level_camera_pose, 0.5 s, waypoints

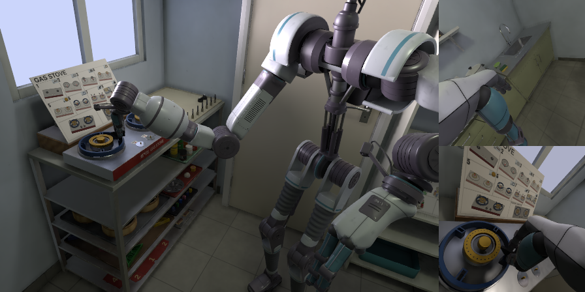R -388 617 1131, -3 100 7, -39 -7 92, 1, tips 21 46 152, 30 68 154, 6 68 154. L 268 462 377, 0 100 0, 82 0 58, 119, tips 22 14 152, 30 -130 154, 6 -130 154. Base. Camera 755, 4 50 86, 100 -7 0
R403654533497600507461493592001t500500500i500500500m500500500 L567616344500600500582500558119t500500500i500500500m500500500 B500500500

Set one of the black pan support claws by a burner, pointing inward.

R403658533497600507461493592003t500500499i500501500m500501500 B500499500
